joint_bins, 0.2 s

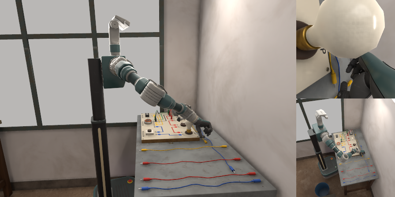R joints 39 64 -72 92 11 -42 37, 553 -391 837, 17 -51 -84, 95 32 0, 13, tips 17 27 106, 17 66 107, 6 43 74, -10 41 66, -22 39 60. Torso joints 789. Base. Camera -75 -1246 1323, 27 94 -22, 96 -28 -2

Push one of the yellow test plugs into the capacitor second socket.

123 123 128 119 123 135 131 34 128 128 128 128 128 128 128 128 128 128 128 128 128 128 128 128 128 128 128
